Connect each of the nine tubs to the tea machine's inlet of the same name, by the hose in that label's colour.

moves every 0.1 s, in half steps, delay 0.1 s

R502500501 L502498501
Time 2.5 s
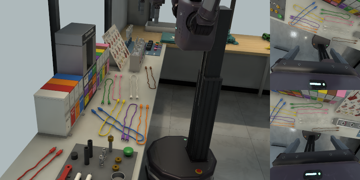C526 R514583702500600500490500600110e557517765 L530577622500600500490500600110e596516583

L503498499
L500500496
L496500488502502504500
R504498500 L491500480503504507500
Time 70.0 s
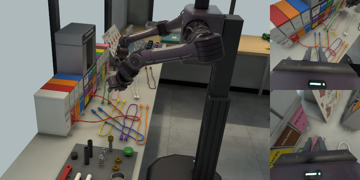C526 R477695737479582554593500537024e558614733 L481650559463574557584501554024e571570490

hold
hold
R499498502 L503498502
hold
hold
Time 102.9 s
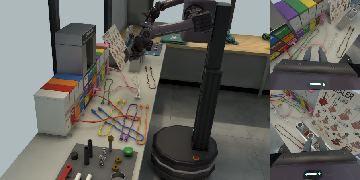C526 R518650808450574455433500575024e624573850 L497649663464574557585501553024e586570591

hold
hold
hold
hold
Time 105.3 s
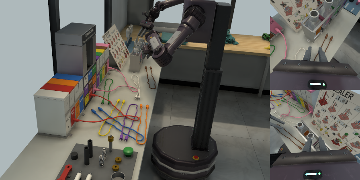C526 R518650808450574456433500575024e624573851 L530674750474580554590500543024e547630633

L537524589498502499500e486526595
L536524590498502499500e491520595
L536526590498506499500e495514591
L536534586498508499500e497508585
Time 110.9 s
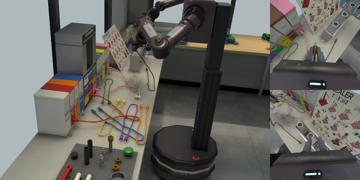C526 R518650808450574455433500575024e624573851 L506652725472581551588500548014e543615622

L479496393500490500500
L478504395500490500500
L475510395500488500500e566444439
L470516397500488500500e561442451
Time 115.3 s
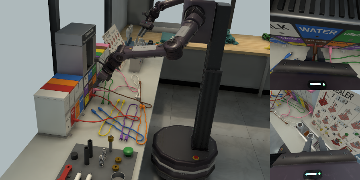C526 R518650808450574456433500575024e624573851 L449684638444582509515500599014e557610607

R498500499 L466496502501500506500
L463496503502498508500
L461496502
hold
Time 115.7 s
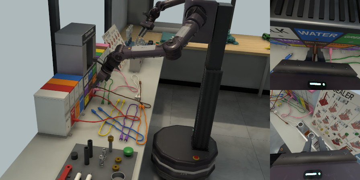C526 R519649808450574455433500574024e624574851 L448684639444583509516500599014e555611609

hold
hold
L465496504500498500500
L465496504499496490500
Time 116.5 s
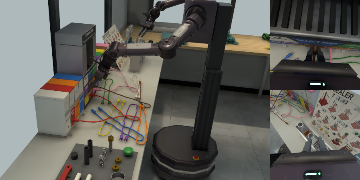C526 R519650808450574456433500575024e624574851 L446684639453588506514501599014e549612614

L473496502503504511500
L473496502503502514500
L475496503504498517500
L474496505504496517500
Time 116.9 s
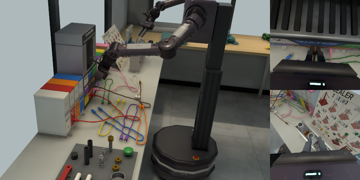C526 R519649808450574456433500575024e624574851 L446684639452587508517500599014e550611613

L474496505503494514500
L475496503503496511500
L475496503503498507500
L475496503502498504500
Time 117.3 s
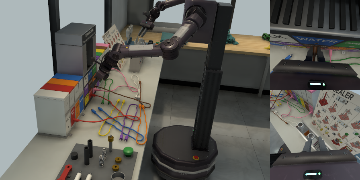C526 R519649808450574456433500575024e624574851 L446684639447585508515501599014e552612611

L475496503501498503500
hold
hold
hold
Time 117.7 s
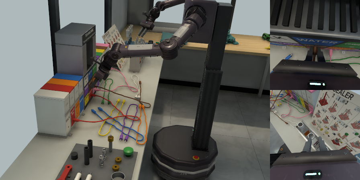C526 R519649808450574456433500575024e624574851 L446684639449586508516500599014e551612612

L490496501502498504500
L503498499502498501500
L507498500
hold
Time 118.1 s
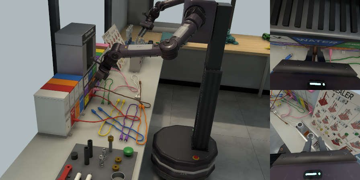C526 R518650808450574456433500575024e624574851 L446684639449586508515500599014e552612611

hold
L504498500500500500510
hold
hold
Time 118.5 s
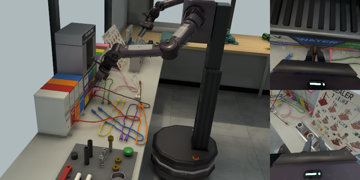C526 R518650808450574456433500575024e624573851 L446684639448585508515500599014e553611611

hold
hold
hold
hold
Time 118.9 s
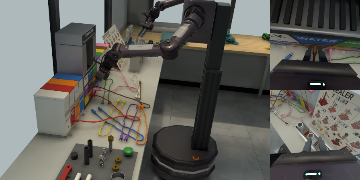C526 R518650808450574456433500575024e624573851 L446684639449585508515500599024e553611610

hold
L513484498
L529468495
L550448491500504500500
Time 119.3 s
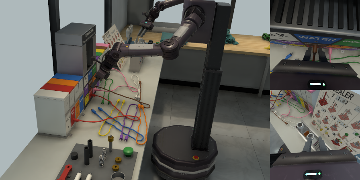C526 R518650808450574456433500575024e624573851 L448682639449585508515500599024e554611610

L568434493500510500500
L577434501500520500500
L581446513500528500500
L575468535502534501500
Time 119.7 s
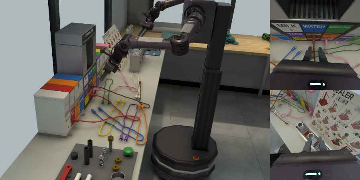C526 R518650808450574456433500575024e624573851 L462669638449585513525501597024e564601600

L566486557502538501500
L562498571502538501500
L559504579502536501500
L563508584502536501500
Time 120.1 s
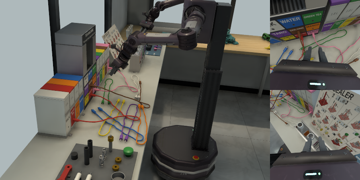C526 R518650808450574456433500575024e624574851 L477667651454585527551500586024e572593595

L565508585502538501500
L566506588502536501500e493506503
L566506590502534501500
L566506590502534501500
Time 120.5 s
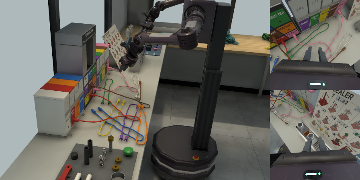C526 R518650808450574456433500575024e624573851 L490668670462584539572500569024e572592595

L568508589502534501500
L568508589503534502500
L568510589503536499500
L567512586503536499500
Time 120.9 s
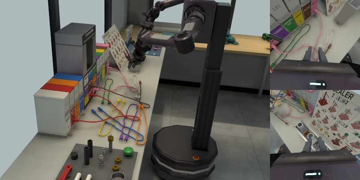C526 R518650808450574456433500575024e624573851 L505670690473583549588500548024e569598597

L566518583502534501500
L558536573502534501500
L548554560502536501500
L532576536502534501500
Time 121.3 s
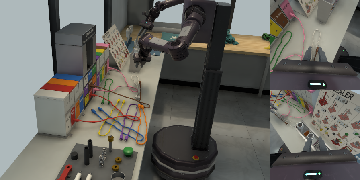C526 R518650808450574456433500575024e624573851 L518677708487582555597500523024e564610603

L518588516501530498500
L510574504501520498500
L506548499500512500500
L505522496
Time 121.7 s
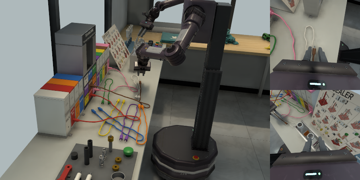C526 R518650808450574456433500575024e624573851 L521693712499582557600499504024e561619610

L501506498
hold
L501498498
hold
hold
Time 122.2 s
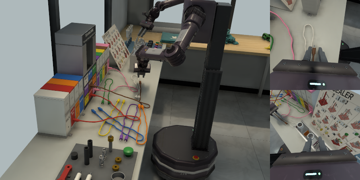C526 R518650808450574455433500575024e624573851 L522695712499582557600499502024e561620611

hold
L500498496
Le494494499
L501500498
hold
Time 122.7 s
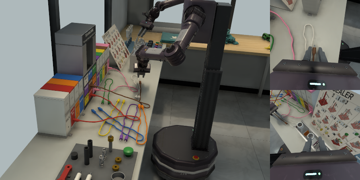C526 R518650808450574455433500575024e624573851 L521695711499582557600499502024e561619610

hold
L501508498502502501500
L500518500
L500532500
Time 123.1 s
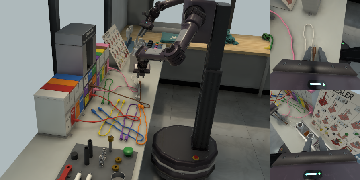C526 R518650808450574455433500575024e624573851 L521697711499582557600500502024e561619610

L498540499
L501540498
L503532499
L501522498
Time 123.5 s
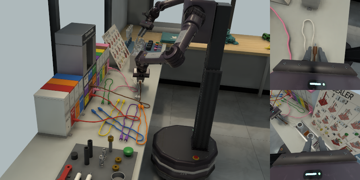C526 R518650808450574456433500575024e624573851 L521705712499582558600500502024e561623613

L501514498
L501512498
hold
hold
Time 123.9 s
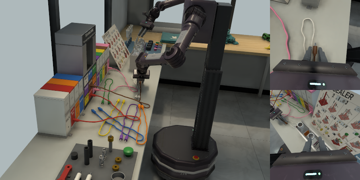C526 R518650808450574456433500575024e624574851 L521706712499581558600500501024e562623613

hold
L501512498498500499539
hold
hold
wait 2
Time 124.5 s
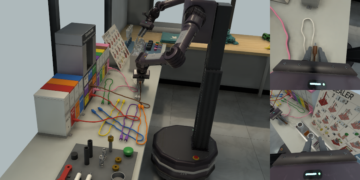C526 R518650808450574456433500575024e624574851 L521706712499581558600500501025e561623613

hold
L496512495497498501500
hold
hold
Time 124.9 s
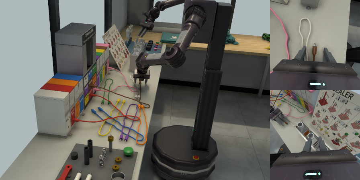C526 R518650808450574455433500575024e624574851 L521706712499581558600501501062e562624613

hold
L500498493500500500500
L502484489500500500462
L503466495
L504456498
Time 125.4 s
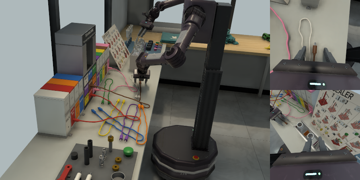C526 R518650808450574455433500575024e624574851 L521705711498581558600501501063e562623612

L503462502
L503476507
L500488507502500501500
hold
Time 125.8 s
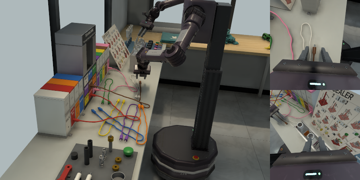C526 R518650808450574456433500575024e624573851 L522697712498581558600501501037e562620611

hold
hold
hold
hold
L503500488
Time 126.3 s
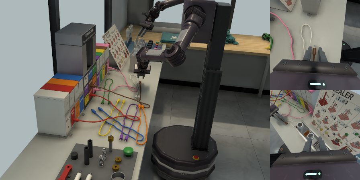C526 R518650808450574455433500575024e624573851 L521697712498581559600502501024e562620611

L503500476498500499500
L504508470497500498500
L503518469
L503528480
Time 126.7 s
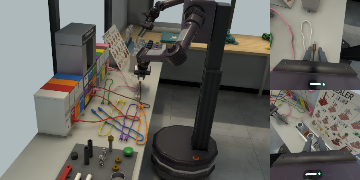C526 R518650808450574455433500575024e624573851 L522698707499582557600501501024e563619609

L501530498
L504526512501500498500
L503520518
L502516520
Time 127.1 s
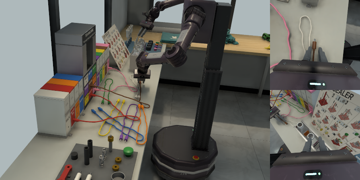C526 R518650808450574456433500575024e624574851 L522705708500582558600500501024e563621610

L500514519
L502510513
L502510508
hold
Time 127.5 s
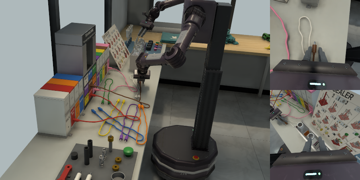C526 R518650808450574456433500575024e624573851 L522706711499582558600501501024e562623613

hold
L503510502
hold
L503510502498500499538
hold
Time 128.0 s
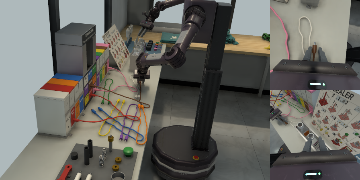C526 R518650808450574456433500575024e624574851 L522706711498582558600501502024e562624613

hold
hold
L502510501
hold
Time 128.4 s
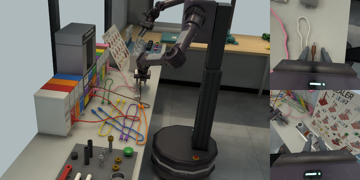C526 R518650808450574456433500575024e624574851 L522706712498582558600501501051e562624613

hold
hold
hold
hold
L501498491
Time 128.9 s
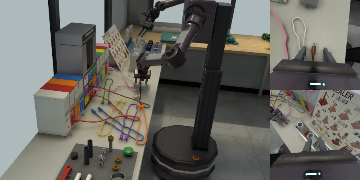C526 R518650808450574455433500575024e624574851 L522706712498582558600501501061e562624613

L502484489500500500463
L502468492
L504456498
L505462503
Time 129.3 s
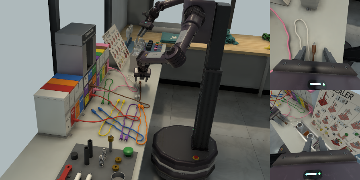C526 R518650808450574455433500575024e624574851 L522702711498582558600501501062e563622611

L503476507
hold
L499496502
hold
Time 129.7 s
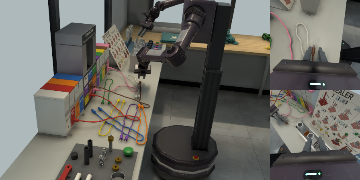C526 R518650808450574455433500575024e624573851 L522697712498582558600501501024e562621611

hold
hold
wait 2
L502504489500500500487
L501510479
